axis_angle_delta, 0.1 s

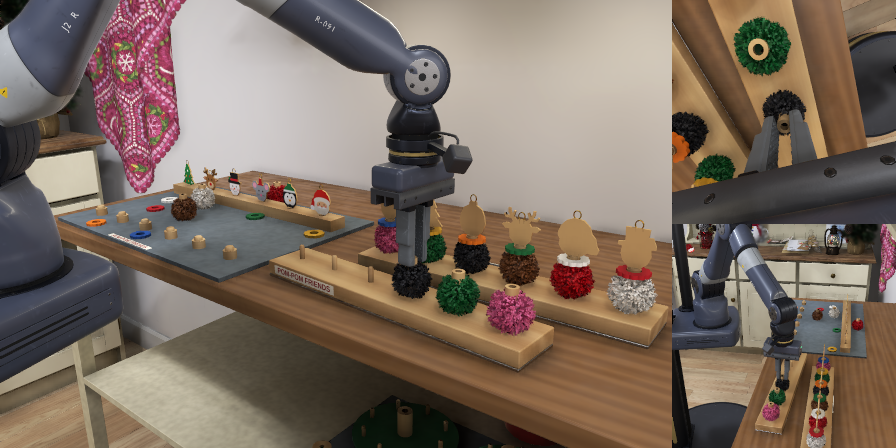R 313 -450 85, -1 1 -100, -94 34 1, 14. Base. Camera -386 -686 348, 86 42 -29, 43 -90 -3

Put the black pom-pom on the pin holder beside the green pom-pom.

position: 0.0 -0.1 -0.1; gripper: 3.0
base: 0.0 0.0 0.0
